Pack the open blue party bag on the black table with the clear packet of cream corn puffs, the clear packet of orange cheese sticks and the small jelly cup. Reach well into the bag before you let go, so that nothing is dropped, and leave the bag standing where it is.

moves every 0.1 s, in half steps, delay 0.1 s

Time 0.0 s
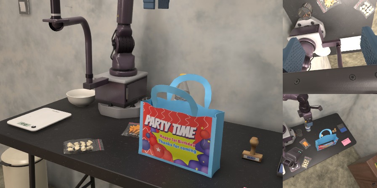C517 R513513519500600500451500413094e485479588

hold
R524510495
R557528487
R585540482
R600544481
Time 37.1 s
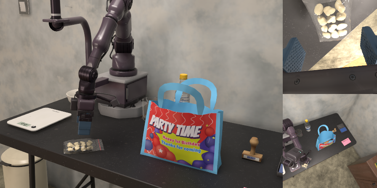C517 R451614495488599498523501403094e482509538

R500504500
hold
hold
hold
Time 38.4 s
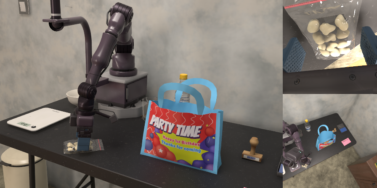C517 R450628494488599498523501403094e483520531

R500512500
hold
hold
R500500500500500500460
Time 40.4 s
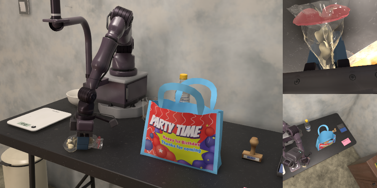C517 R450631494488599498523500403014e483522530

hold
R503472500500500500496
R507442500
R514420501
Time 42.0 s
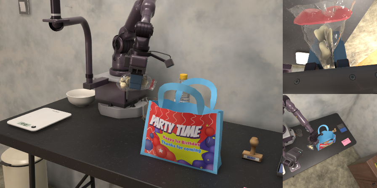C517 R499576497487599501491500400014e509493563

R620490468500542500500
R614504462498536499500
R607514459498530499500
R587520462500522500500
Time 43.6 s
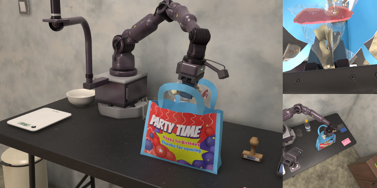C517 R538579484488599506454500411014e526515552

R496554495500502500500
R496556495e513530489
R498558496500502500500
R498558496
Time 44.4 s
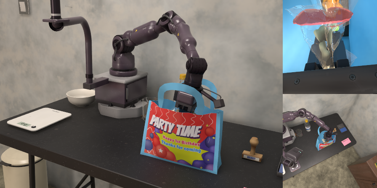C517 R537603481488599507451500413014e528527547

R491548489500504500500
R489544487500506500500
R488542486500506500500
R489538487500504500500
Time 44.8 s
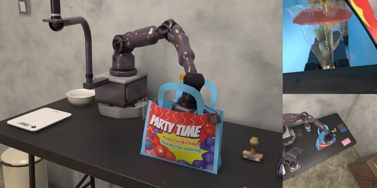C517 R535613479488599507448500415014e528534543

R489534487500504500500
R493530490
R493522493500502500500
R495512496498502499539
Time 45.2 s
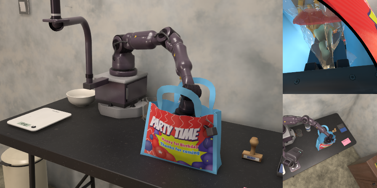C517 R533621476488599508446500416014e526541539

R498506499
R500502500500500500500
R500500500
hold
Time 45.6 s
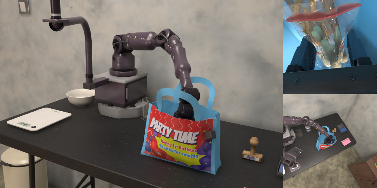C517 R532623476488599508445500417053e525542539

hold
hold
hold
hold
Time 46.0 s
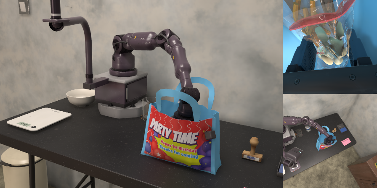C517 R532623476488599508445500417053e525542539

hold
hold
hold
hold
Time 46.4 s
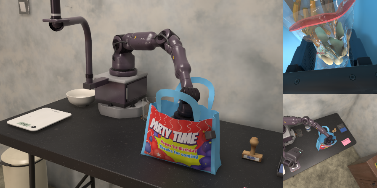C517 R532623476488599508445500417053e525542539

hold
hold
hold
hold
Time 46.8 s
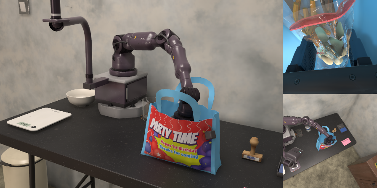C517 R532623476488599508445500417053e525542539

hold
hold
hold
hold
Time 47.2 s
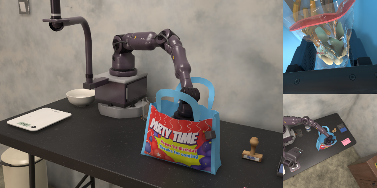C517 R532623476488599508445500417053e525542539

hold
hold
hold
hold
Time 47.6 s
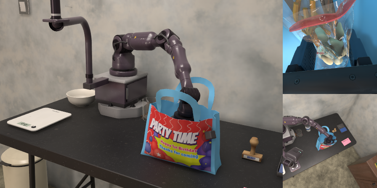C517 R532623476488599508445500417053e525542539

hold
hold
hold
hold
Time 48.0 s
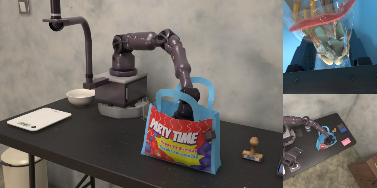C517 R532623476488599508445500417053e525542539

hold
hold
hold
hold
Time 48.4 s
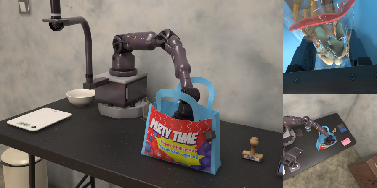C517 R532623476488599508445500417053e525542539

hold
hold
hold
hold
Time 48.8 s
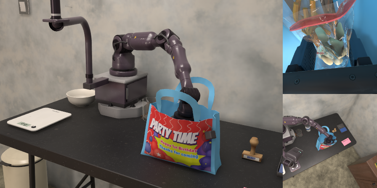C517 R532623476488599508445500417053e525542539

hold
hold
hold
hold
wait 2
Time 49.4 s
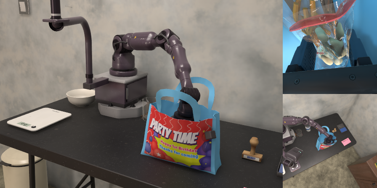C517 R532623476488599508445500417053e525542539

hold
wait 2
R500478500
R502456501
R505442504500498500500
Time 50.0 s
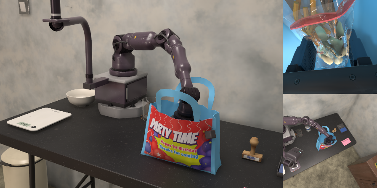C517 R532621476488599508445500417053e525541539

R506436505502496501500
R506428505502496501500e505462516
R507422507502496501500e506460519
R509416509502496501500
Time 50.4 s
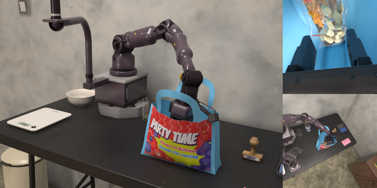C517 R533607477488599508447500415053e526532542

R507412507502496501500
R507410507500496500500
R507408507500496500507
R505408506
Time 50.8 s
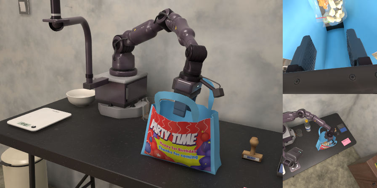C517 R535588478487599508449500414053e525523546

R504408505500498500509
R502412504
R502416501502500501507
R500428500
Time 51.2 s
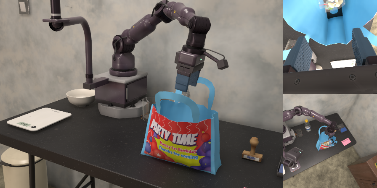C517 R536568480487599508451500413069e522515548

R500444500500500500500
R500464500
R500478500
R500490500
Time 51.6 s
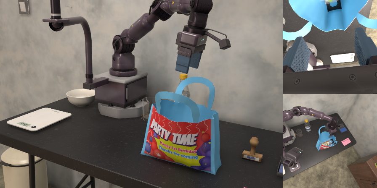C517 R536556480487599508451500413076e520514547

hold
hold
hold
hold
hold
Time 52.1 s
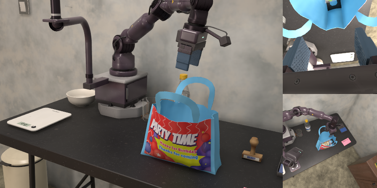C517 R536554480487599508451500413076e519514547

hold
hold
hold
hold
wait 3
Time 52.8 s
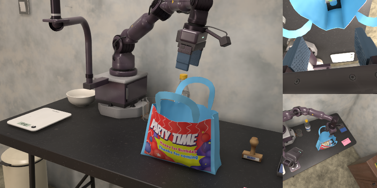C517 R536554480487599508451500413076e519514547

hold
hold
hold
hold
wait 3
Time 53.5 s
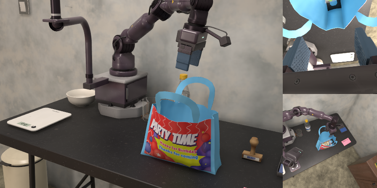C517 R536554480487599508451500413076e519514547

hold
hold
hold
hold
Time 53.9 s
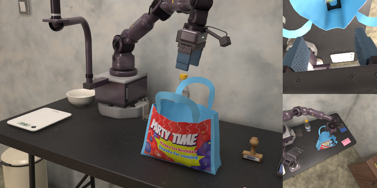C517 R536554480487599508451500413076e519514547

hold
hold
hold
hold
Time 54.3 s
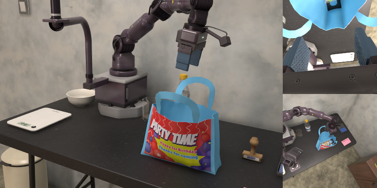C517 R536554480487599508451500413076e519514547

hold
hold
hold
hold
hold
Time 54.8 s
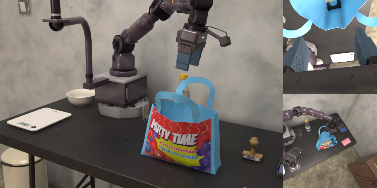C517 R536554480487599508451500413076e519514547

hold
hold
hold
hold
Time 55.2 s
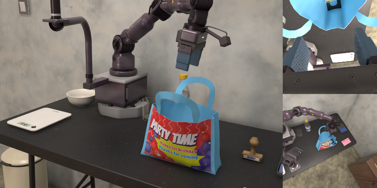C517 R536554480487599508451500413076e519514547

hold
hold
hold
hold
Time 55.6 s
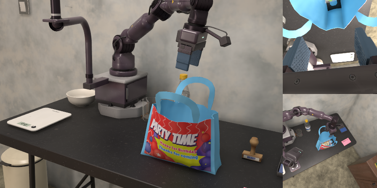C517 R536554480487599508451500413076e519514547

hold
hold
hold
hold
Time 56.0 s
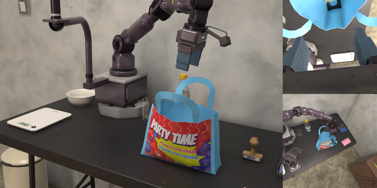C517 R536554480487599508451500413076e519514547

done
